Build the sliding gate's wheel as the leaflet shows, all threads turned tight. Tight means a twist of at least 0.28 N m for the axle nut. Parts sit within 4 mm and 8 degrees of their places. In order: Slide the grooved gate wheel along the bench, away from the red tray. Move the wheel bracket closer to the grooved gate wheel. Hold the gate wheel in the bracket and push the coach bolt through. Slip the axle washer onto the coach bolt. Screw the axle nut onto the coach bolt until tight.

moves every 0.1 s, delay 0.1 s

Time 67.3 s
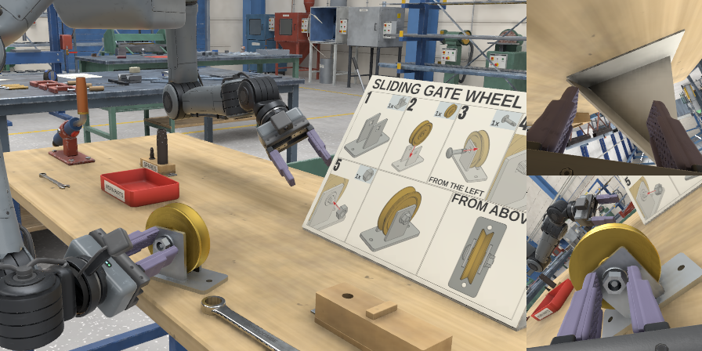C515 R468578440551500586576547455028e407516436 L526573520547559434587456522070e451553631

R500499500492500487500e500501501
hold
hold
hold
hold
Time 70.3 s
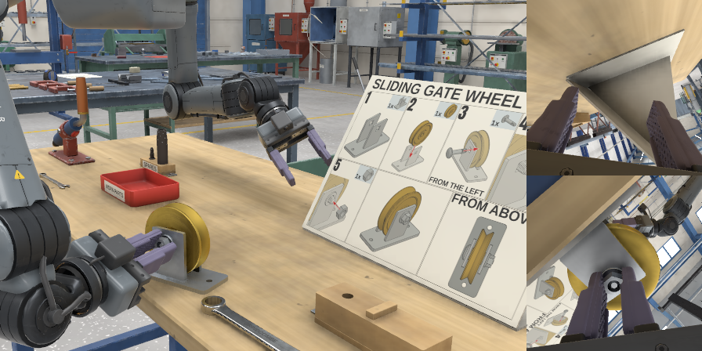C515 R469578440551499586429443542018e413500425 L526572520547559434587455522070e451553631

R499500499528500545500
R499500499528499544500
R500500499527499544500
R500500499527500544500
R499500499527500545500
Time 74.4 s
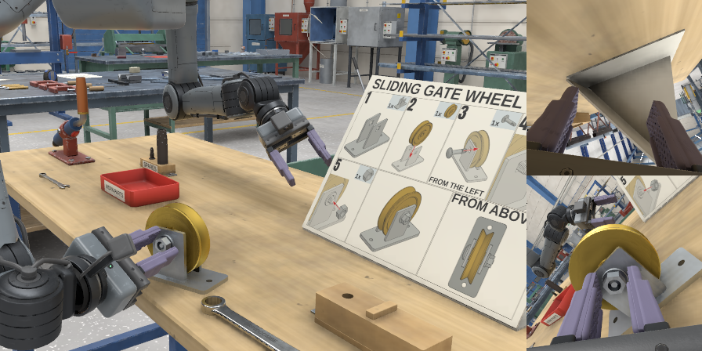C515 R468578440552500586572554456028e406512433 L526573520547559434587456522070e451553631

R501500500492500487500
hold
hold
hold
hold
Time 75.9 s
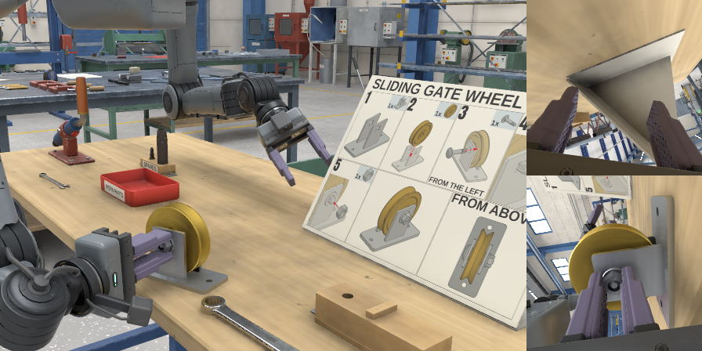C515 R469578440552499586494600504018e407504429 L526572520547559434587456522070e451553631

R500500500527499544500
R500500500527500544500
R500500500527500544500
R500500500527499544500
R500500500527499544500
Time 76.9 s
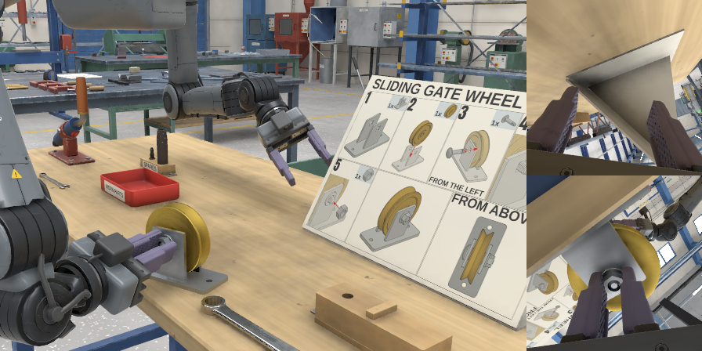C515 R469578440552500585425451545018e412500425 L526572520547559434587455522070e451553631

R500499500527499544500
R500500500527500544500
R500500500528500544500
R500500500528500544500
R500500500527499544500
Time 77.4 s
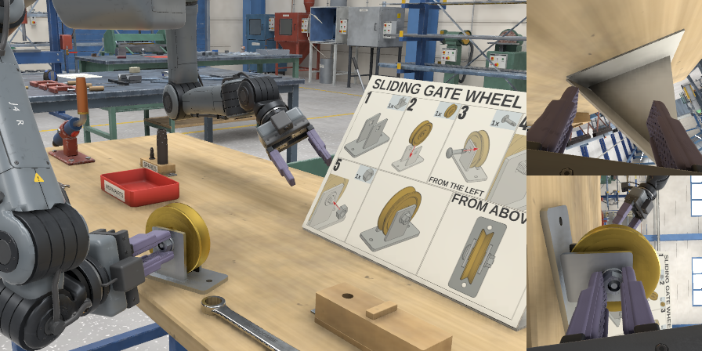C515 R469578440552499586495400502018e419501424 L526572520547559434587455522070e451553631

R500500500526499543510
R500500500522500535500
R500500500516500525500
R500500500508500513500
hold
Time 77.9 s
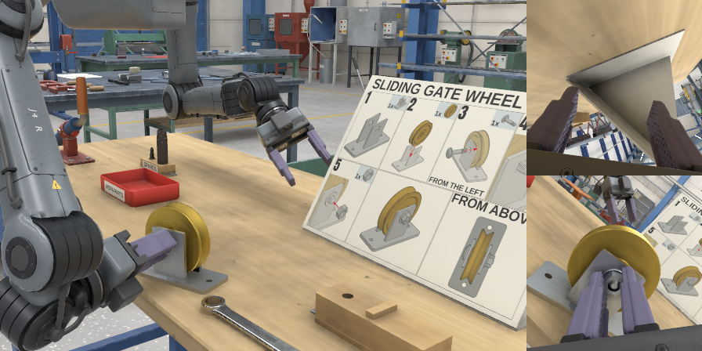C515 R469578440552499586560429463018e424502423 L526572520547559434587455522070e451553631

hold
hold
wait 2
R500500500494500491500
R500500500487500480500
R500500500480500469500
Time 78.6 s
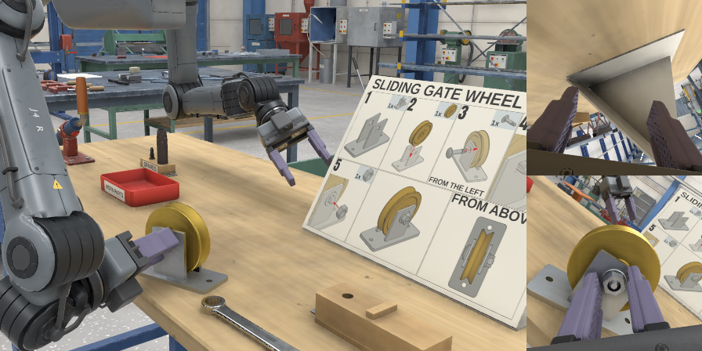C515 R469578440552500586558427465028e424502423 L526572520547559434587456522070e451553631

R500500500475500460500
R500500500473500456500
R500500501472500456500
R500500501472500456500
R500500500472500456500
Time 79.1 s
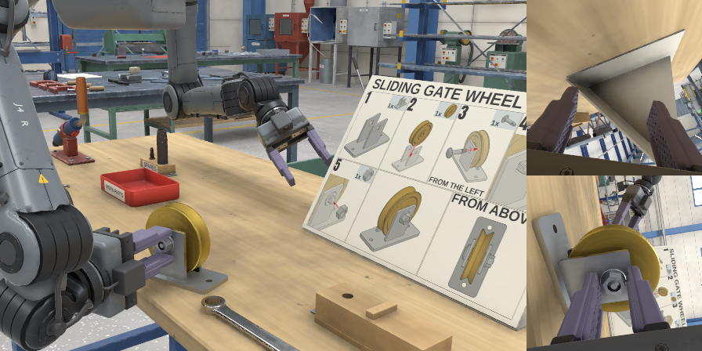C515 R469578441551500586489401506028e419501424 L526572520547559434587456522070e451553631

R500500499472501456500
R500500500473501456500
R500500500473500456500
R500500500472500456500
R500500500472501456500
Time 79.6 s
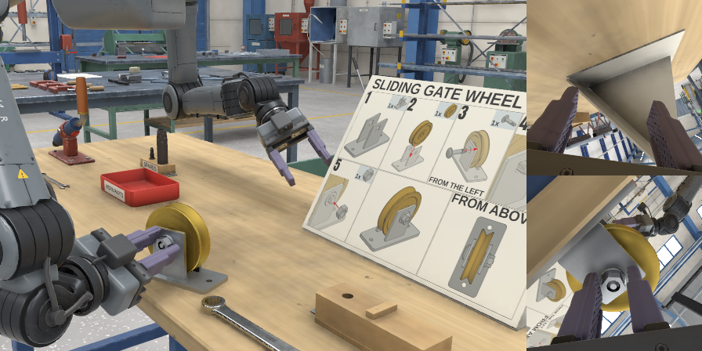C515 R469578441551499586422457546028e413500425 L526572520547559434587456522070e451553631

R500500500472500456500
R500500500472500456500
R500500500473501456500
R500501500473501456500
R500501500473500456500
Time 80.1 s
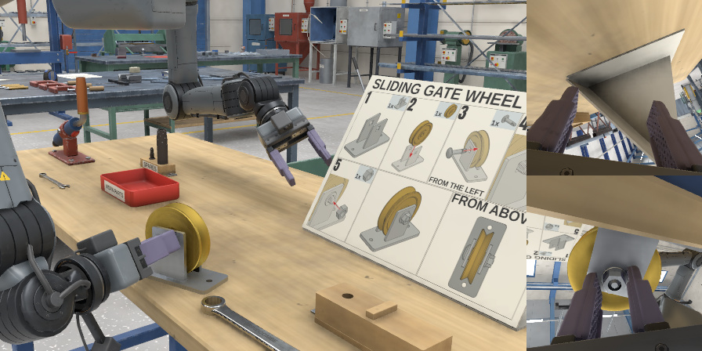C515 R469578441551500586428554543028e409500426 L526572520547559434587456522070e451553631

R500500500473500457500
R500500500472501456500
R499500500472501456500
R500500500473500456500
R501500500473500456500
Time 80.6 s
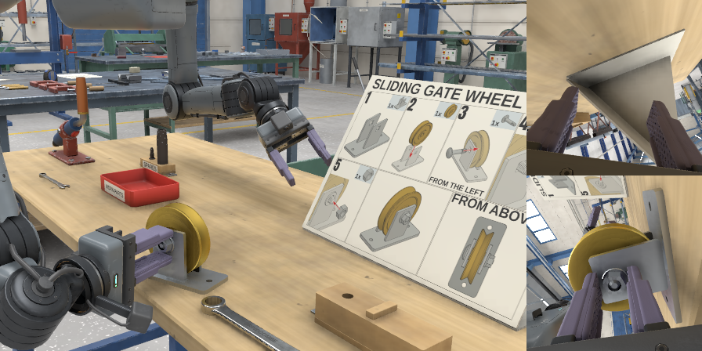C515 R469578441552500586500600500028e407503428 L526572520547559434587456522070e451553631

R501500500473500456500
R500500500473500456500
R500500500474500458472
R500500501479500466500
R500500501485500475500
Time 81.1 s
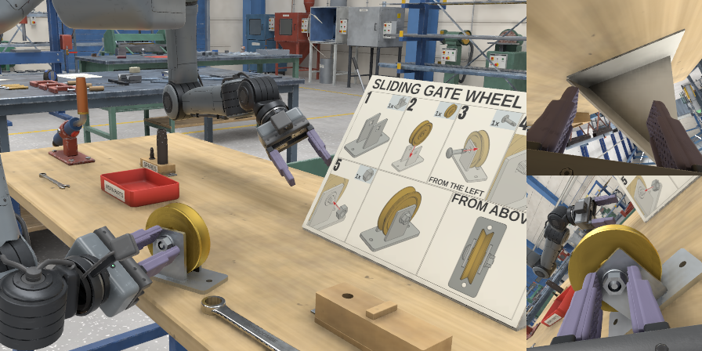C515 R469578440551500586572554457028e407511432 L526572520547559434587456522070e451553631

R500500500492500487500
hold
R500500500500500500500
hold
hold
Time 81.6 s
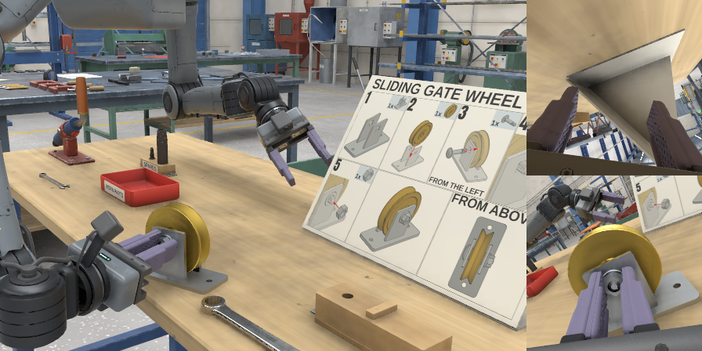C515 R469578441551500586582529451018e407514434 L526572520547559434587456522070e451553631

hold
R500500500507500510500
R500500500514500523500
R500500500521500534500
R500500500527500542500
R500500500529500545500
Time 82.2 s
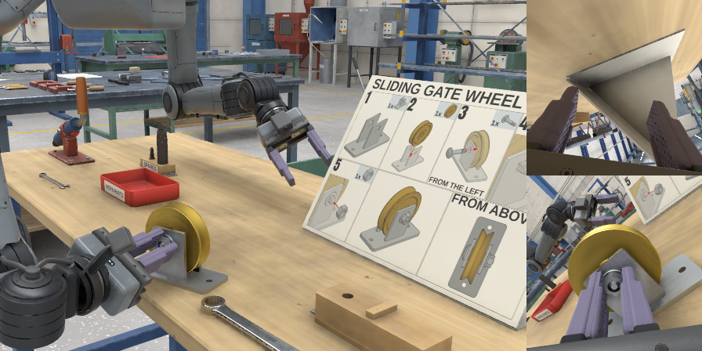C515 R469578441551500586568562460018e407511432 L526572520547559434587456522070e451553631

R500500500528500545500
R500500500528500546500
R500500500528500546500
R500500500528500546500
R500500500528500546500
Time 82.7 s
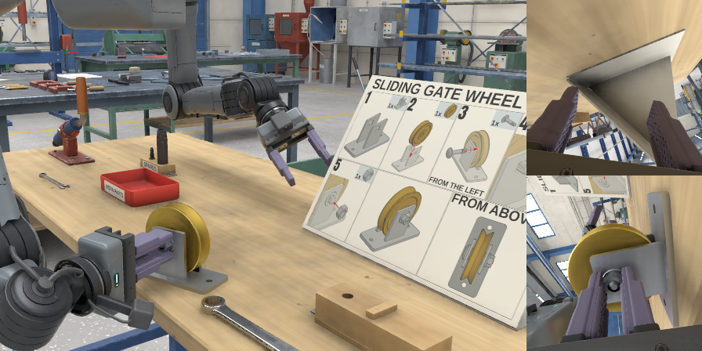C515 R469578441552499586489599508018e407503428 L526572520547559434587456522070e451553631

R500500500528500546500
R500500500528499546500
R500500500528499545500
R500500500528500546500
R500500500528500546500
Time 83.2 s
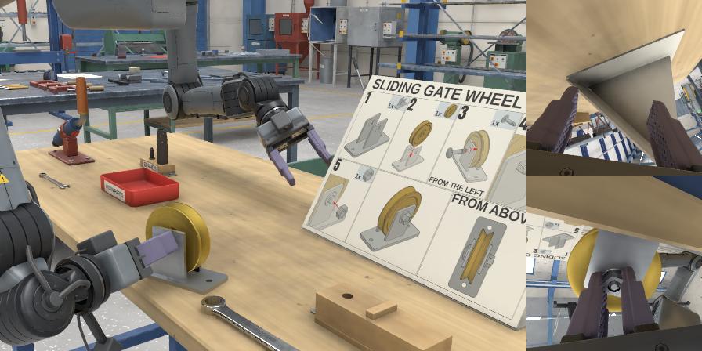C515 R469578441552499586421539548018e409500426 L526572520547559434587455522070e451553631

R500500500529499546500
R500500500529499546500
R500500500528500546500
R500500500528500545500
R500500500527500544500
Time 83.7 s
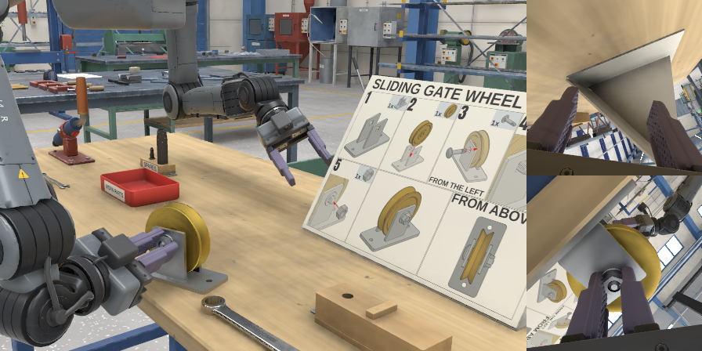C515 R469578441552500586432439541018e414500424 L526572520547559434587455522070e451553631

R500500500522500536500
R500500500517500526500
R500500500513500520500
R500500500511500517500
R500500500509500514500
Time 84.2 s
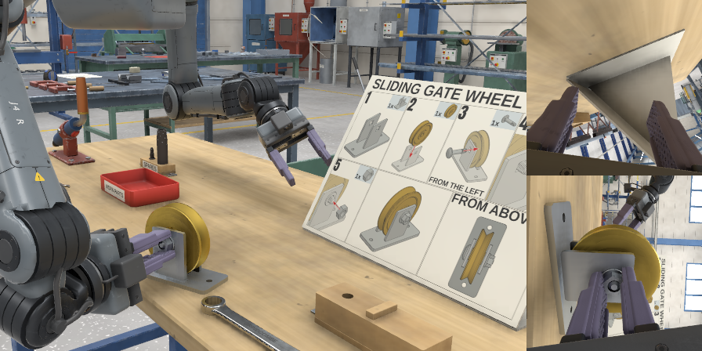C515 R469578441552500586483402510018e418501424 L526572520547559434587455522070e451553631

R500500500507500511500
R500500500504500507500
hold
hold
R500500500504500506500
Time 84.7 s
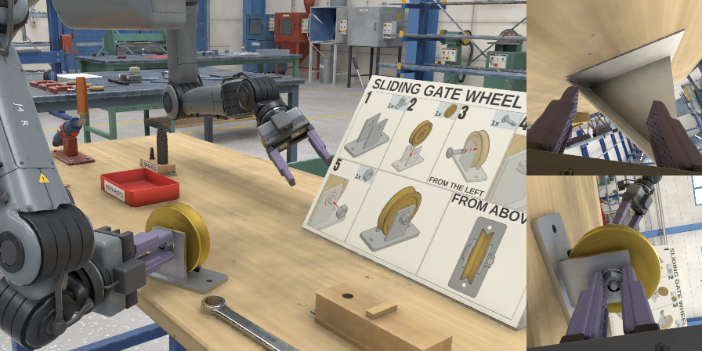C515 R469578441552500586498400501018e419501424 L526572520547559434587455522070e451553631

R500500500506500509500
R500500500505500507500
hold
hold
R499500500501500502513
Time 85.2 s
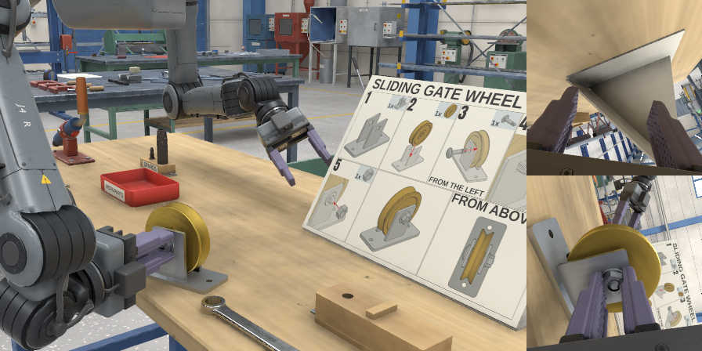C515 R469578441552500586505400496019e420501424 L526572520547559434587455522070e451553631

hold
hold
hold
hold
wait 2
R495499491
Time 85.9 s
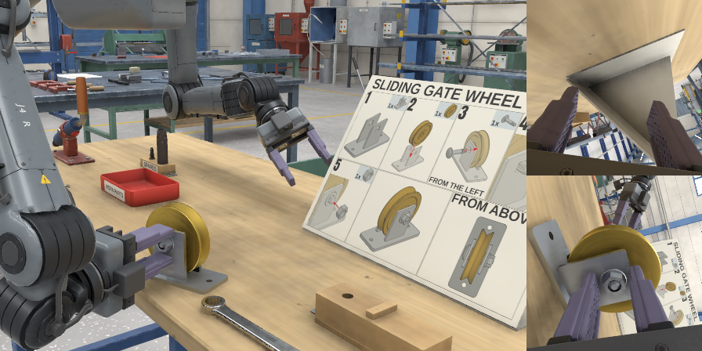C515 R469578441552500586507400495032e420501424 L526572520547559434587455522070e451553631

R488498480500500500523
R481491470
R477485465500500500538
R481483469
R487486479
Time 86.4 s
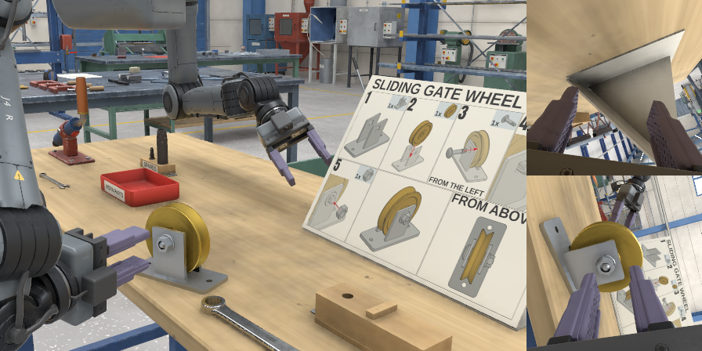C515 R462574428552500586507400495033e421498422 L526572520547559434587456522070e451553631

R493493490
hold
R500500500
hold
hold
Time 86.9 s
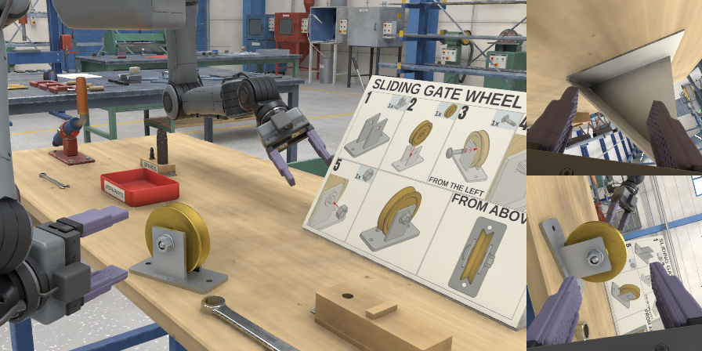C515 R458570423552500586507400495070e421496422 L526572520547559434587456522070e451553631

hold
hold
hold
R501501500
R501501501
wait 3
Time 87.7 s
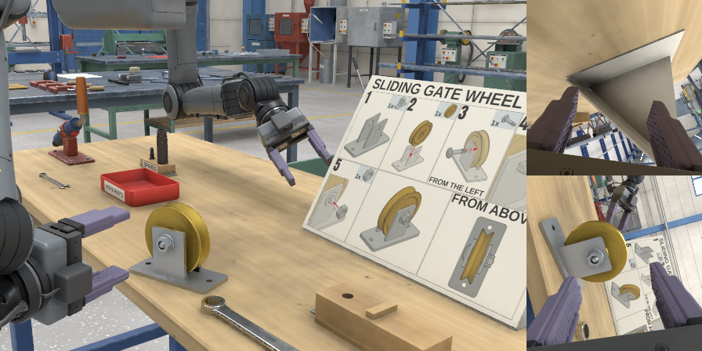C515 R458571423552500586507400495070e421496422 L526572520547559434587456522070e451553631

hold
hold
hold
hold
hold
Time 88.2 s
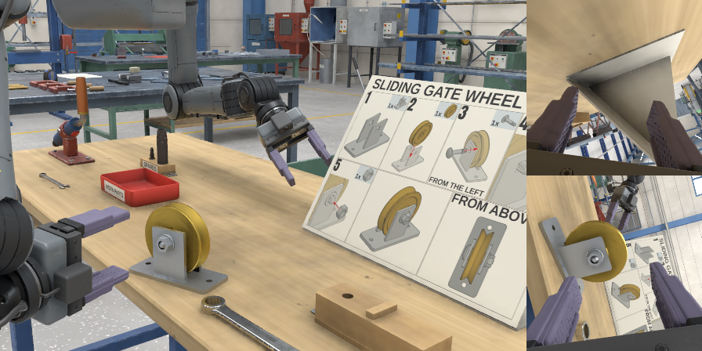C515 R458571423552500586507400495070e421496422 L526572520547559434587456522070e451553631

hold
hold
hold
hold
hold
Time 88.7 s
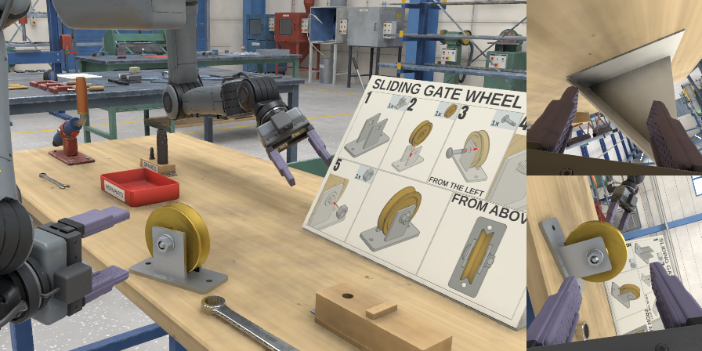C515 R458571423552500586507400495070e421496422 L526572520547559434587456522070e451553631

done
